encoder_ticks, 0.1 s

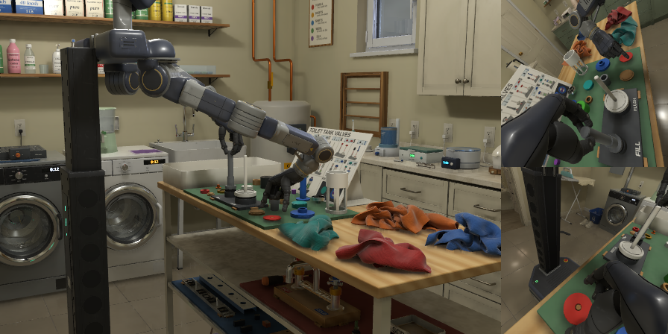R joints 44 67 -97 42 108 -102 -102, 419 -316 62, -40 -14 -91, -33 94 0, 54, tips 15 -2 125, 16 91 128, 6 44 74, -9 40 66, -21 39 59. L joints 38 102 -112 109 79 -30 24, 440 45 198, 0 1 -100, -57 82 1, 13, tips 16 -33 124, 24 -61 125, 6 -61 125, -10 -40 58, -21 -40 53. Torso joints 703. Base. Camera -468 -1840 451, 46 87 -15, 88 -47 0
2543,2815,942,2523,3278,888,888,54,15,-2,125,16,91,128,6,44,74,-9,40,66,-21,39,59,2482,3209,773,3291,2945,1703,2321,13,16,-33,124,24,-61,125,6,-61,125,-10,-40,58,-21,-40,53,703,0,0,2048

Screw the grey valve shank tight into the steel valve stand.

2543,2815,942,2522,3278,889,887,55,15,-2,125,15,95,126,6,44,74,-9,40,66,-21,39,59,2491,3180,794,3233,3181,1688,1955,0,15,-44,120,23,-54,123,6,-55,123,-10,-41,57,-21,-40,53,704,0,0,2048
